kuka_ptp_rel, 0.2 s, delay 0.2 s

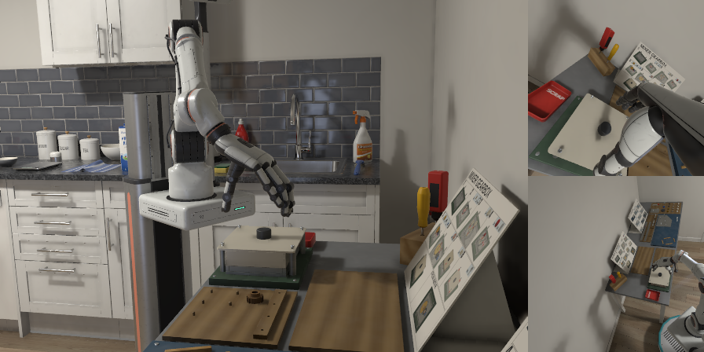R joints 31 9 115 34 55 -108, 558 -139 162, 1 2 -100, 85 52 2, 136, tips 21 -16 175, 30 149 177, 6 149 178, -18 150 173, -39 145 147. Torso joints 546. Base. Camera 1565 -1006 471, -74 65 -17, 67 74 -2

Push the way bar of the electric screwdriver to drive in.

SET_base({forward 0.1, left 49.4, turn_left -5.97})
